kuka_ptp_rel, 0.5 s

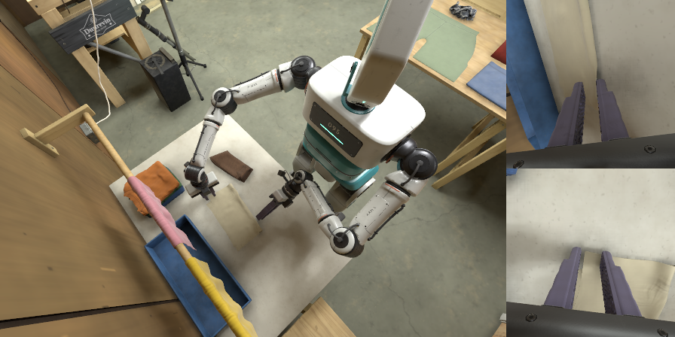R joints 72 32 -91 63 82 -75 -49, 557 -245 16, -3 1 -100, -99 15 3, 26. L joints 63 10 -116 108 3 -91 22, 438 -14 38, 79 -8 -61, -61 7 -79, 16. Torso joints 401. Base. Camera 611 214 1152, -24 -35 -91, -78 62 -4

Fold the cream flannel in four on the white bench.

R: PTP_REL {A1 -0.75, A2 -0.68, A3 0.02, A4 -1.34, A5 -0.19, A6 0.67, A7 -0.59}
L: PTP_REL {A1 0.02, A2 0.00, A3 0.05, A4 -0.10, A5 0.09, A6 0.12, A7 -0.06}
